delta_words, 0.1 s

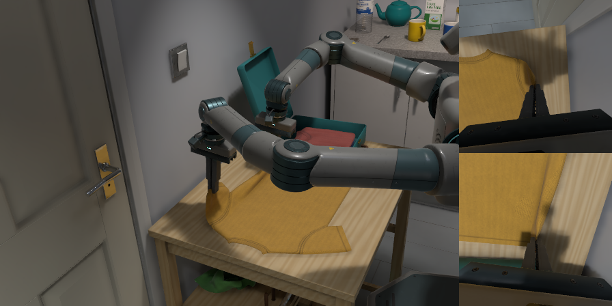R 92 821 1469, -9 99 5, -86 -10 50, 3. L -105 778 1244, -10 99 5, -86 -11 49, 3. Base. Camera 858, -3 47 88, 100 7 0

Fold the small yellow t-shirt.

R right 10 up 8 near 5 tipaway 2 tipleft 3 close 1 L right 28 up 23 near 16 tipaway 2 tipleft 3 close 3
